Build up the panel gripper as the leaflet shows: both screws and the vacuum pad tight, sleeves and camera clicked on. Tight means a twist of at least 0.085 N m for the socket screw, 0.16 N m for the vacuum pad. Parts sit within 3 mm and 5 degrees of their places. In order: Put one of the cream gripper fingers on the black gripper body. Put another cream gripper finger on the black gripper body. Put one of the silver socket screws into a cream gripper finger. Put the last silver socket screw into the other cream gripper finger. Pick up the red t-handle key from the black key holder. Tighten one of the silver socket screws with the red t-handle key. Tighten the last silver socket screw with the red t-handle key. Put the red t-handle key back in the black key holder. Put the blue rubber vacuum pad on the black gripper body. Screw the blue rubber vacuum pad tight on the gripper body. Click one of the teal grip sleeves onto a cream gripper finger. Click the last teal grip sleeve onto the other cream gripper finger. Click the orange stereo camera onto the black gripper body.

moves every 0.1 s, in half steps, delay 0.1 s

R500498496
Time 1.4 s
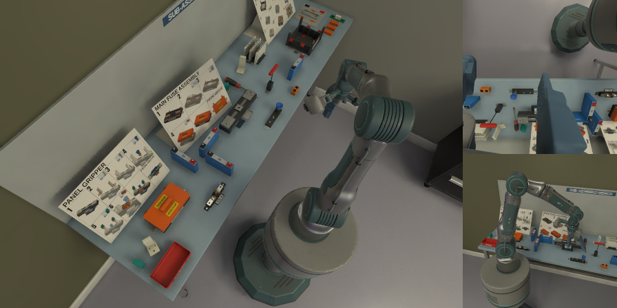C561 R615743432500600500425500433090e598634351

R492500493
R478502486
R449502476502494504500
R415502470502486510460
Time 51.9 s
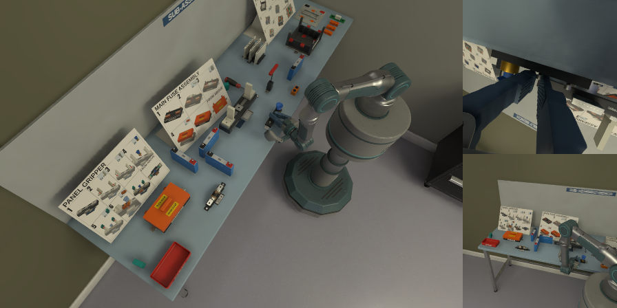C561 R572821492445522580418502443008e600713435

hold
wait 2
R502490499
R502482499
R503470501
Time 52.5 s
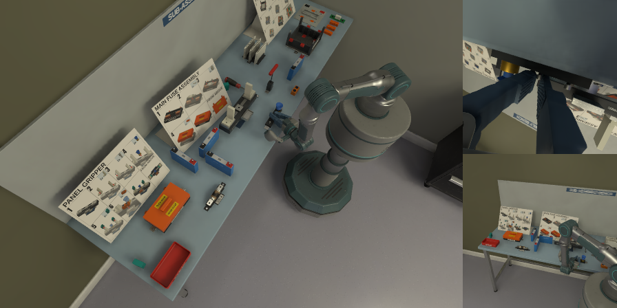C561 R572820492445522580418502443008e600712435

R501460502
R494444507501496502500
R483428515501490502500
R464420531500480500500
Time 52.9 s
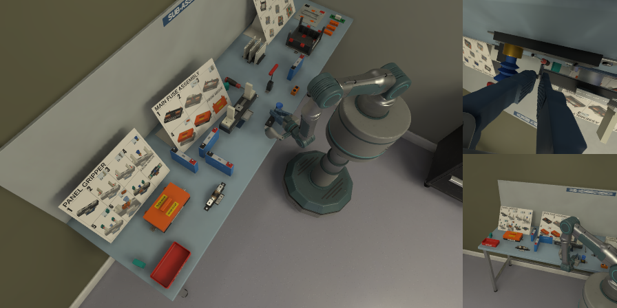C561 R572813492444522580418502442008e601705437

R444418546500470500500
R430426558501464502500
R424438563499464503500
R419452563498464501500
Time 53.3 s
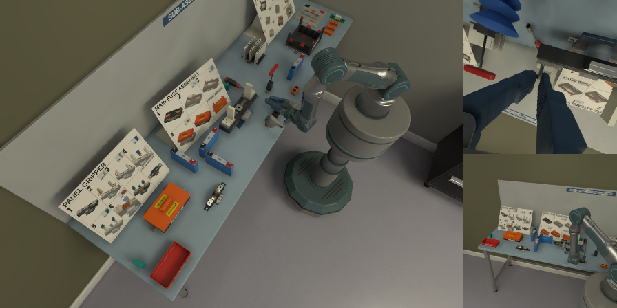C561 R561798501430522568431502428008e602689455

R419466558498464501500
R428484549500470500500
R441500539500478500500
R460506523500488500500
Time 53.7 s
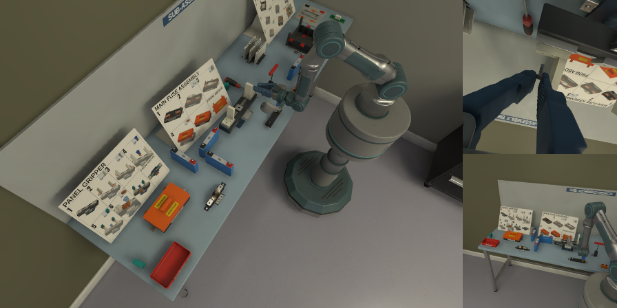C561 R545791513416523550449501414008e603682479

R477508513
R491504504
hold
R503498501
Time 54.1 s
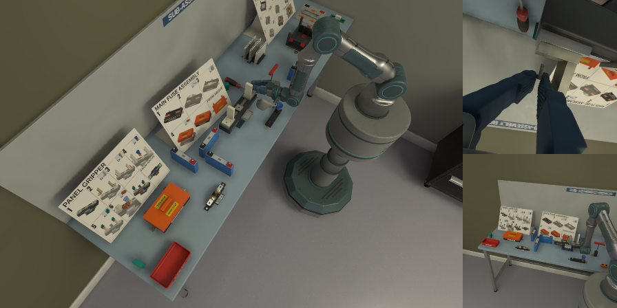C561 R539793517414523546453501412008e602684485

hold
hold
R503502501
R504506503
R502508504
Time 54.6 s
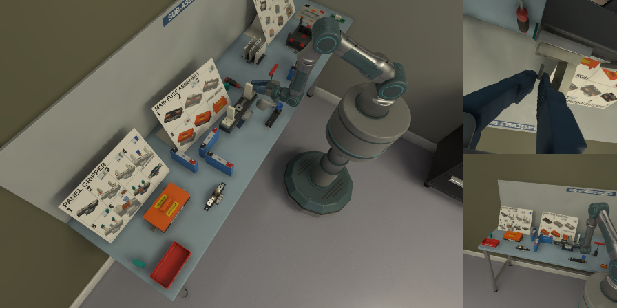C561 R539793517414523546453501412008e602684485

R502508504
R503508501
R504508500
R504506498
